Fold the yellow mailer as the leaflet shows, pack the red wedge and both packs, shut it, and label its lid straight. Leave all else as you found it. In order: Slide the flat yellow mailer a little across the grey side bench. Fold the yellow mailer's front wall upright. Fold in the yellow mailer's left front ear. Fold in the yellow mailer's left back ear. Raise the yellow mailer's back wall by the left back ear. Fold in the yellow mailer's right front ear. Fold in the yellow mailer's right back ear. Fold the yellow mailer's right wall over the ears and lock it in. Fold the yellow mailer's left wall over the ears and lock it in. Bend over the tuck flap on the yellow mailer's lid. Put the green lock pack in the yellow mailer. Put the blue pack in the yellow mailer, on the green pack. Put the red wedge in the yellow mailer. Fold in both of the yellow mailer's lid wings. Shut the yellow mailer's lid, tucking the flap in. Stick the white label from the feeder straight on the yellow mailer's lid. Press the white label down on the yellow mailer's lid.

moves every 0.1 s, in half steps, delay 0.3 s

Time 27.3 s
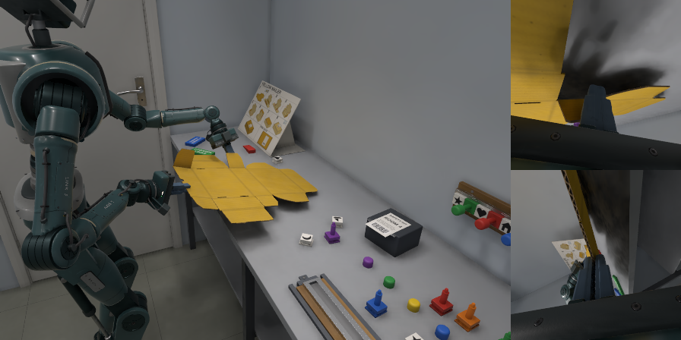C526 R444643510565530570470595487003e396614398 L479654587544581462579484559000e383607588

R502548500497500505500e484510516 L505512489527518492500
R504528501491500519500 L506502485528522496500
R504516501486500528500 L506496483528524498500
R506516503486498528500 L506498485528524498500
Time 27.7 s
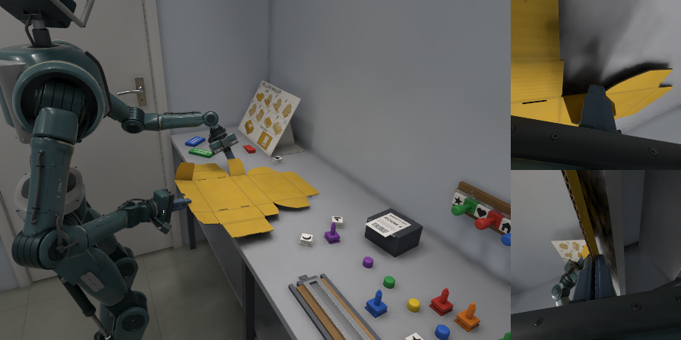C526 R444657510567524571476597489003e388618403 L480659585547584473583468545000e381609587

R506520503486498530500 L506502483528524498500
R508518503484500532500 L505502481530524500500
R511504505481500539500 L507498479531528502500
R513490504480500545500 L511494474529530504500
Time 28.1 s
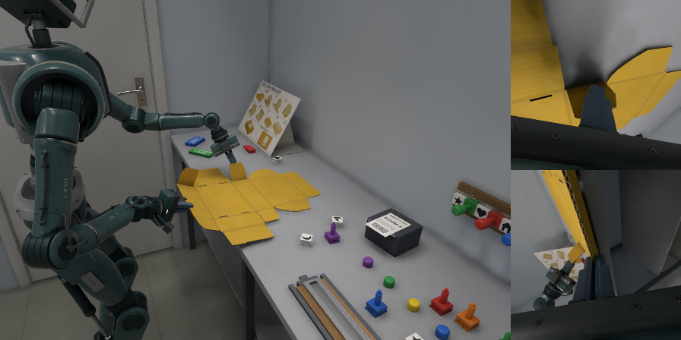C526 R445661510560542568459589481003e393618403 L481659582544588483589460523000e382608587

R515486506478498549500 L512496472529532504500
R515486506477498552500 L512500470529532506500
R515486508477500550500 L512504472529532506500
R517486510477500550500 L512508470527532508500
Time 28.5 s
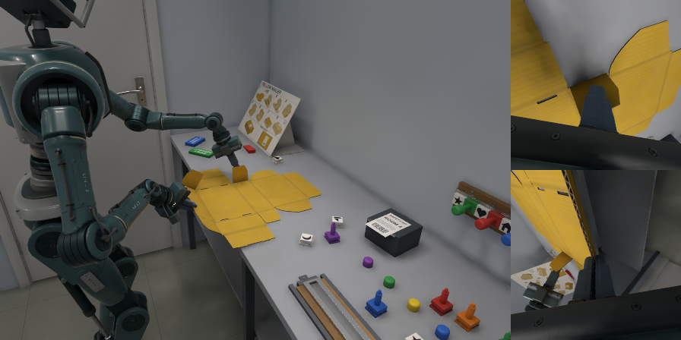C526 R447660511546565561437572471003e411616404 L483658577541591494591459495000e386607586

R519490509478500549500 L510514472525532507500
R519490509478500547500 L513518474525530505500
R520492511478500547500 L511522478523530503500
R520494511478500545500 L509526481523530505500
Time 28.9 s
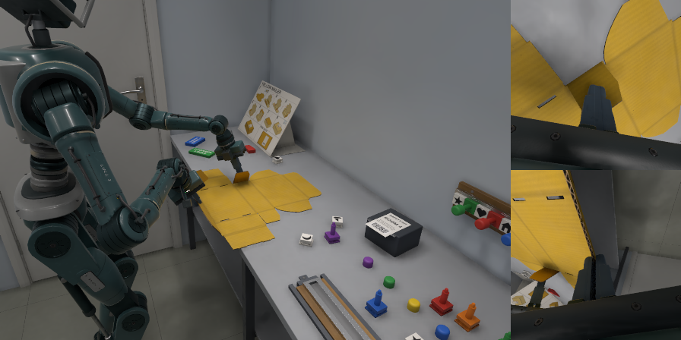C526 R451657513520585549418541461003e429612410 L486659571536593504588468466000e392604582

R519498509478500545500 L508528485521530505500
R517500510480500543500 L506528487519528505500
R511500507488500528500 L503518494513516504500
L502502498
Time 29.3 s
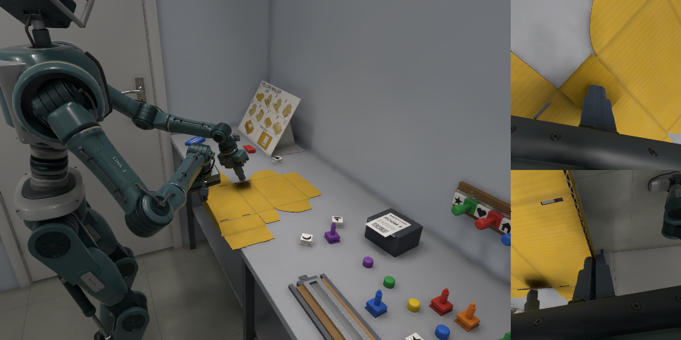C526 R455656515490593535410507457003e440609422 L488664566534593513579478443000e397602577

L500470500
L500440500500502500534
L495418509501510504500
L488412518503522510500
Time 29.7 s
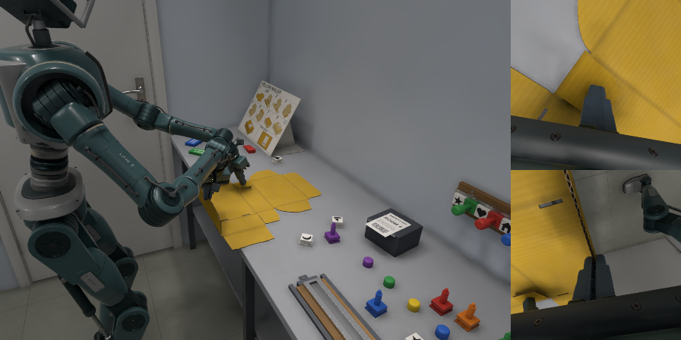C526 R457655516476593528410490458003e445608430 L489667565534593516573485434000e399601574

L480432533506536515500
L476458544507546519500
L476478544507542519500
L481482535506534515500
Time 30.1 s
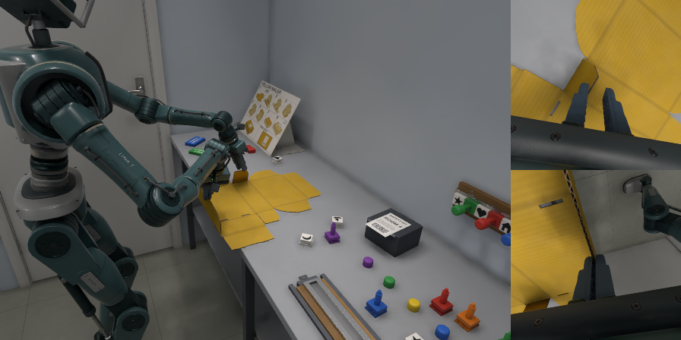C526 R457656516476593528410490458003e445608430 L487650567532594515566489426025e399597581

L488490518503520508500
hold
hold
hold
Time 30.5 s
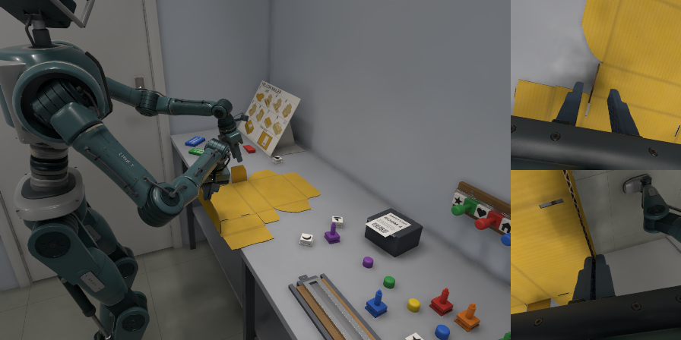C526 R457656516476593528410490458003e445608430 L482645576524596512544500410034e398592588

hold
L508522501500500502500
L517542504498502502500
L521550503499502504500
L519550504498502502500
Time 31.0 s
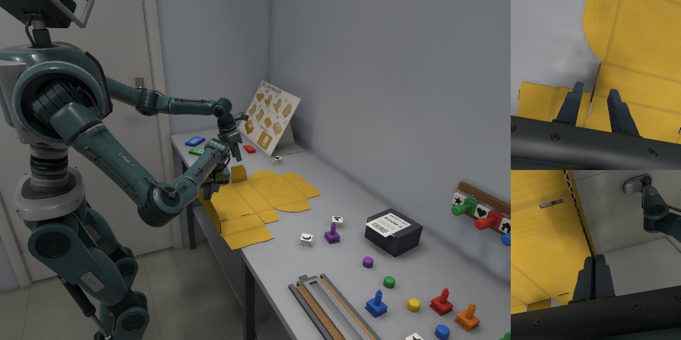C526 R457656516476593529410490458003e445608430 L482645576524597511543500410034e397592589

L520548501498502502500
L518546502498502502500
L514528500
L504512501
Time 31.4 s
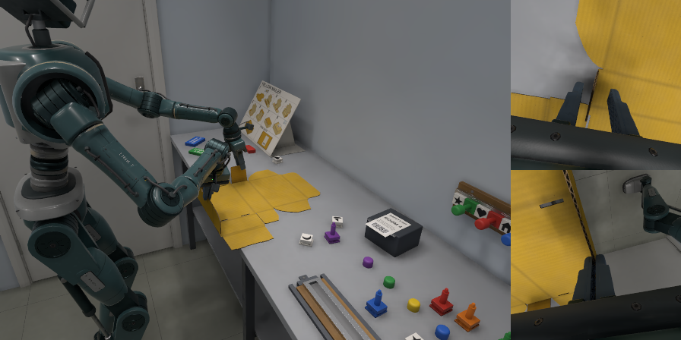C526 R457656516476593528410490458003e445608430 L486656576521597510542500409034e401592583

hold
L498500500500500500496
L500500500
L500500500500500500496
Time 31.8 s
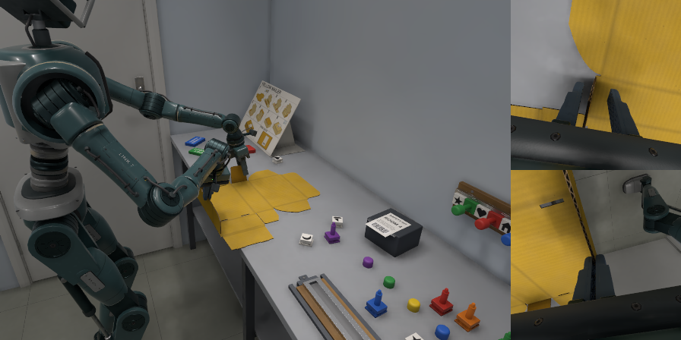C526 R457656516476593528410490458003e445608430 L489661577521597509541500409034e404592577

hold
L500500500500500500496
hold
L500500500500500500496
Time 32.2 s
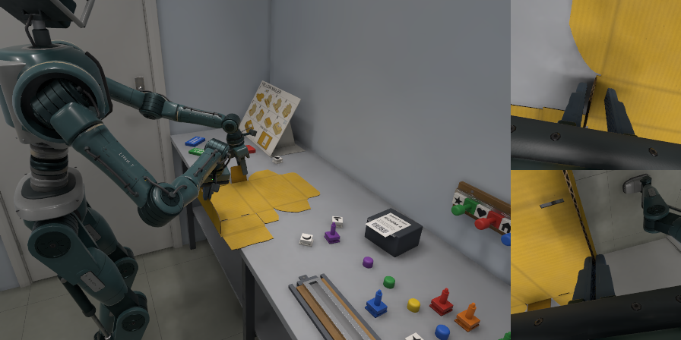C526 R457656516476593528410490458003e445608430 L489661577521597509541500409026e404592578

hold
L500500500500500500496
hold
L500500500500500500496
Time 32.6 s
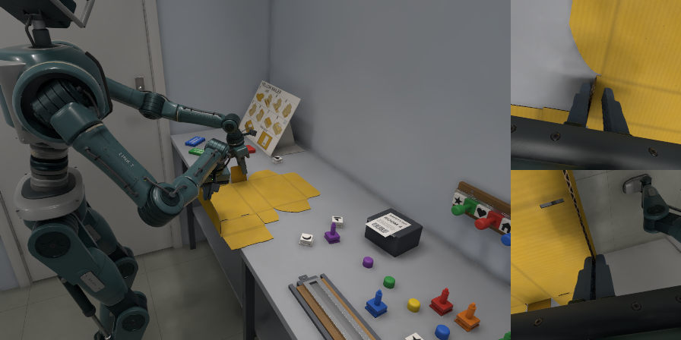C526 R457656516476593528410490458003e445608430 L489661577521597509541500409018e404592578

hold
L500500500500500500497
hold
L500500500500500500497
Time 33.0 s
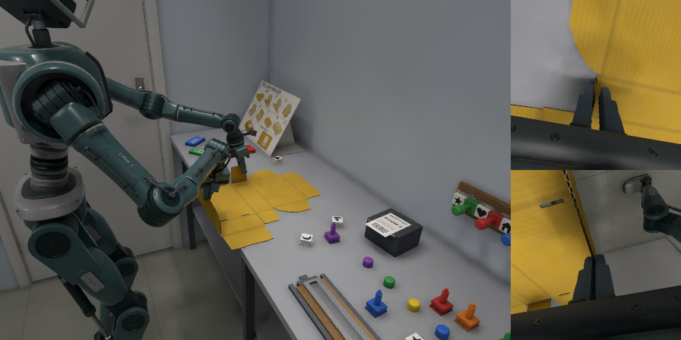C526 R457656516476593528410490458003e445608430 L489661577521597509541500409010e404592578

hold
hold
hold
L496496499503500495500
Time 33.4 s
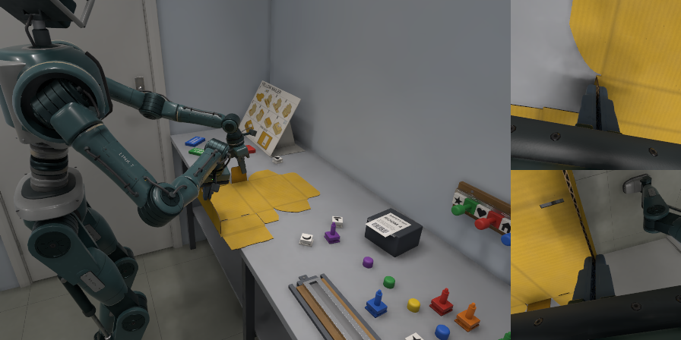C526 R457656516476593528410490458003e445608430 L489661577521597509541500409002e404592578

L489490495507500489506
R500502500498500502500 L483486492508500483500
R500502500 L476484489507500481500
L472484486506502483500
L471486482502502488500
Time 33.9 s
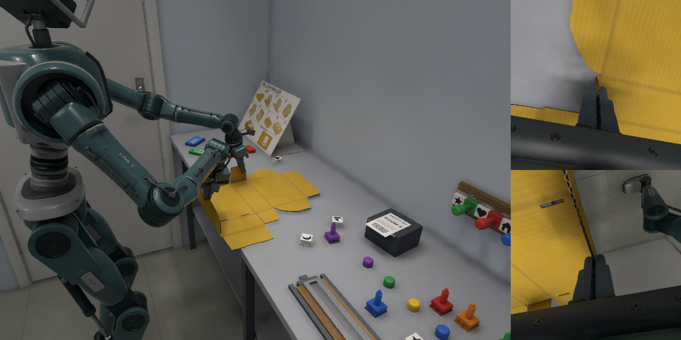C526 R457656516476593528410490457003e445608430 L488660576524596512541501409002e401594581

L469492478
L466496476498504500500
L464500475498504502506
L464502475
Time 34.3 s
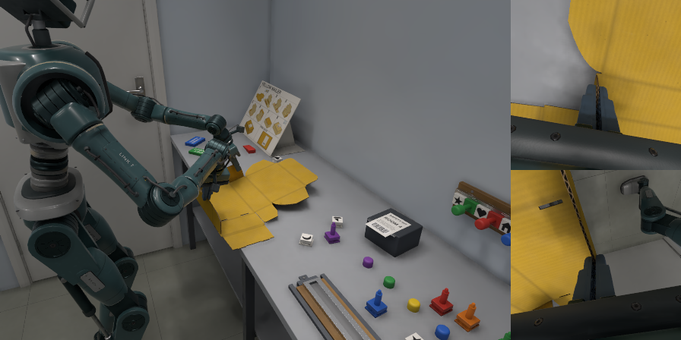C526 R457656516475593527411488456003e445608430 L483657575537591518542501409003e392599589

L464510475
L464516475
L462522475
L463528477
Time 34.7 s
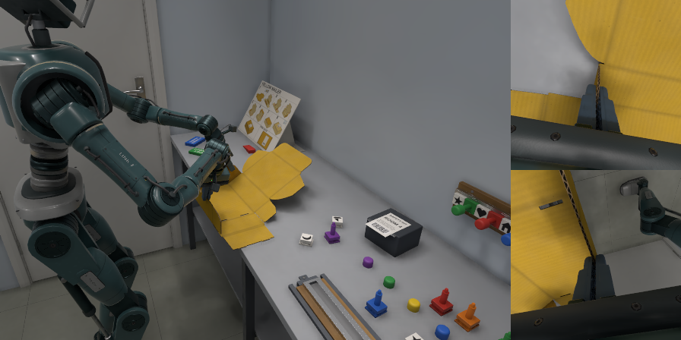C526 R456656515475593527411488456003e445608430 L476655572539590519543501410003e387601592

L467534478
L469538480
L474542483
L482544488
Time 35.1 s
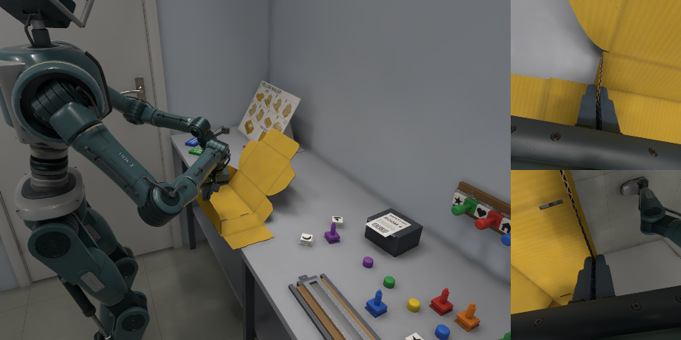C526 R456656515475593527411489456003e445608430 L470656569539590519543500410003e383603593

L491544493
L495542497
L498540498
L498542500
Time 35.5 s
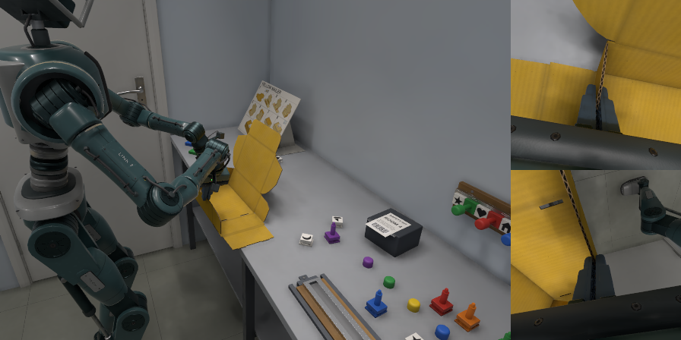C526 R457656516475593527411489456003e445608430 L465661567539590518542500409003e380605593

L500542502
L500540502
L500534502
L501530504
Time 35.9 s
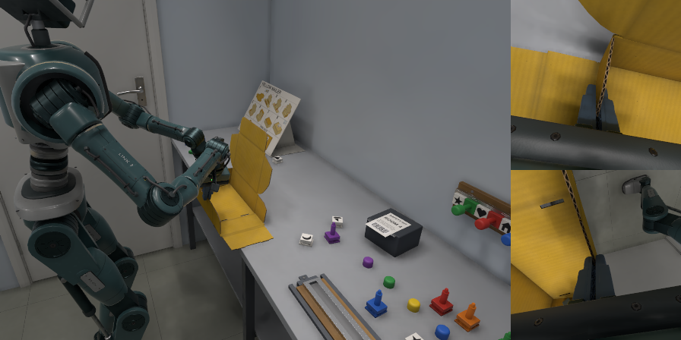C526 R457656516476593528410490457003e445608430 L465666566539591517541499409003e379607592

L501528504
hold
hold
L501528504501500504490
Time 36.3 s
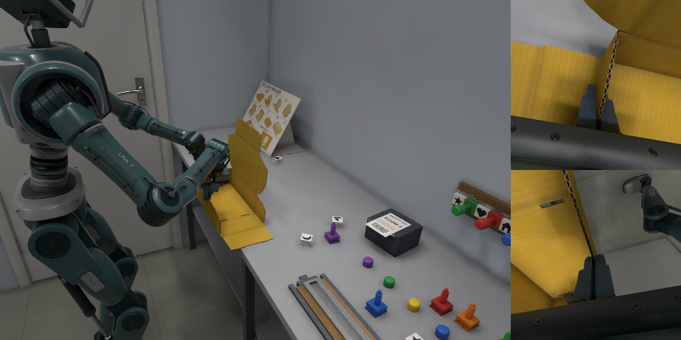C526 R457656516476593528410490458003e445608430 L465669566538591517541500409003e379607591

hold
hold
hold
hold
R500502500498500502521
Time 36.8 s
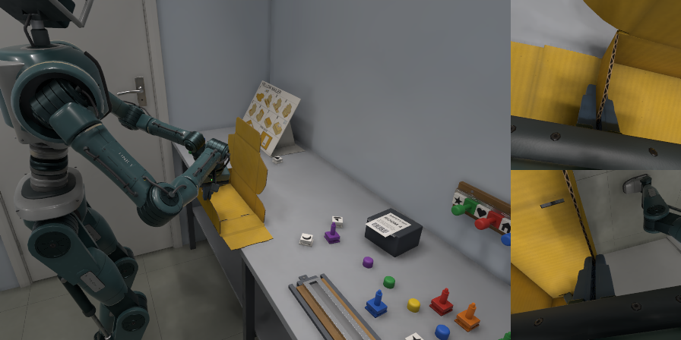C526 R457656516476593528410490458003e445608430 L465669566538591517541500409002e379607591

hold
hold
hold
hold
hold
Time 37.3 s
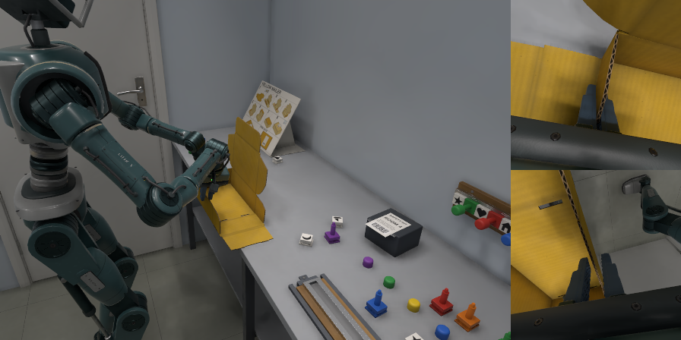C526 R457656516476593528410489458021e445608430 L465669566538591517541500409002e379607591

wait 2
R506490497
R513468490
R517464461505498491476
R520480423509498477500
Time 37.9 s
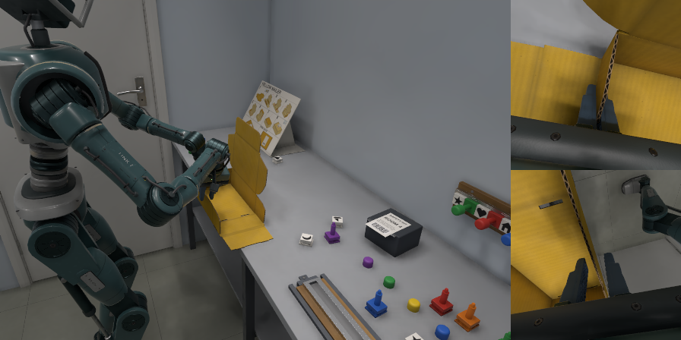C526 R457655516476593528410489458024e445608430 L465669566538591517541500409002e379607591

R518506399512498468500
R516526399512496466500
R515542419508494473500
R513550450506494483500
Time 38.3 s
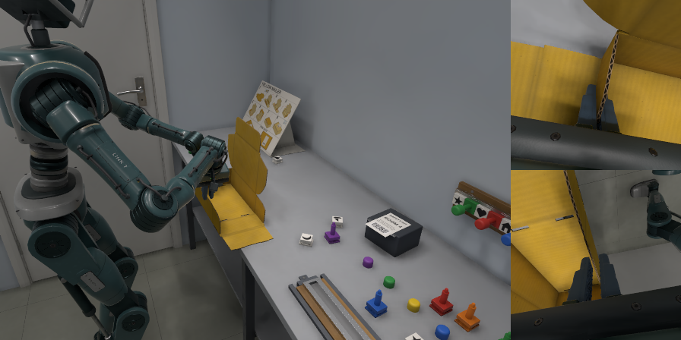C526 R460650505486594532410501457007e445605420 L465669566538591517541500409002e379607591

R521548475500492488500
R531538490496486486500
R543522502492476483500
R551510515485466480500
